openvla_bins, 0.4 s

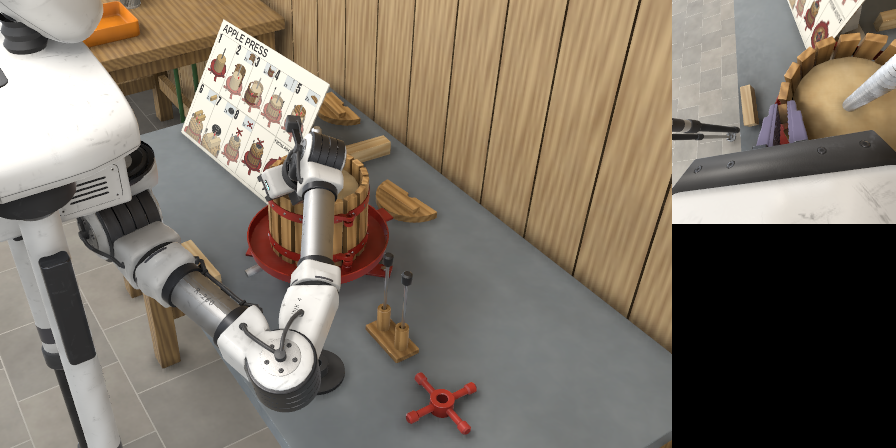R -109 -61 1453, -39 20 90, 84 -32 43, 12. Base. Camera 1048, 0 -79 -61

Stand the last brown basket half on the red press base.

128 129 128 127 128 129 57 128 128 128
